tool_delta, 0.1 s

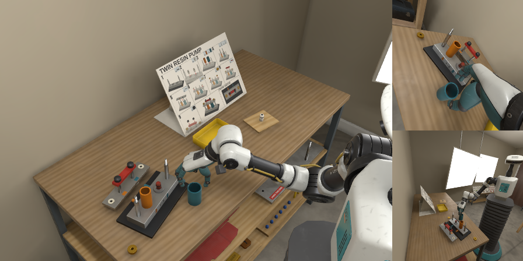R -8 967 827, -1 100 0, -99 -1 11, 61, tips 15 9 124, 24 85 126, 7 85 126, -9 40 66, -21 39 59. Base. Camera 1061, 0 66 75, 100 0 0

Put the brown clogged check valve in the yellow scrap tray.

R499527475500500500501t500500500i500501500m500501500r500500501l500500500 B500500500
